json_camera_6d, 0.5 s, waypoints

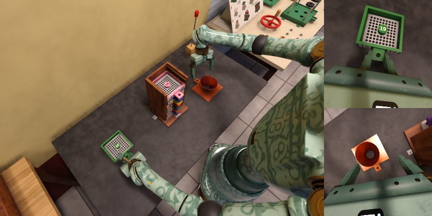R 225 -199 952, 17 71 68, -88 42 -22, 110. L -175 251 863, -45 -4 89, 71 -62 33, 31. Base. Camera 895, -1 -47 -88
{"right": {"position": [0.225, -0.199, 0.952], "rotation": [0.444, 0.564, -0.696, -0.879, 0.425, -0.217], "gripper": 0.110}, "left": {"position": [-0.175, 0.251, 0.863], "rotation": [-0.543, -0.784, -0.302, 0.711, -0.620, 0.331], "gripper": 0.031}, "base": [0.000, 0.000, 0.000]}

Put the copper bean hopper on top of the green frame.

{"right": {"position": [0.258, -0.189, 0.996], "rotation": [0.617, 0.374, -0.693, -0.726, 0.610, -0.317], "gripper": 0.110}, "left": {"position": [-0.175, 0.242, 0.847], "rotation": [-0.543, -0.784, -0.301, 0.711, -0.620, 0.332], "gripper": 0.016}, "base": [0.000, 0.000, 0.000]}
